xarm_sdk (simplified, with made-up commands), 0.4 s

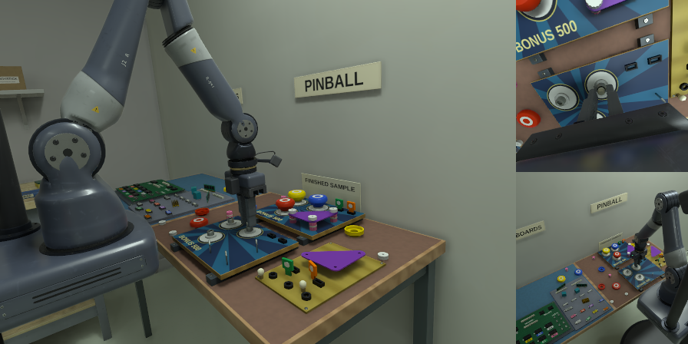R 393 -59 44, 0 0 -100, -2 -100 0, 18. Base. Camera 8 -665 312, 56 80 -21, 80 -59 -9
arm.set_servo_cartesian([393.2, -59.2, 43.9, 179.8, 0.0, -0.9])
arm.set_gripper_position(143)
base.move(0.0, 0.0, 0.0)

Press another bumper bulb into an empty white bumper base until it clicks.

arm.set_servo_cartesian([391.8, -67.5, 62.2, 179.8, 0.0, -0.9])
arm.set_gripper_position(189)
base.move(0.1, -0.1, 0.0)
